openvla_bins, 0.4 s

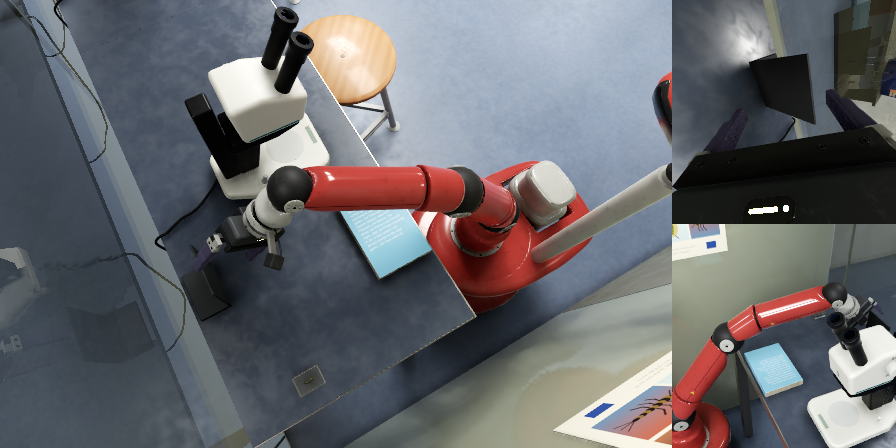R -210 67 835, -61 55 57, -63 10 -77, 110. Camera 952, 0 -33 -95

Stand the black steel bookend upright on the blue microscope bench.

111 142 144 128 128 128 255
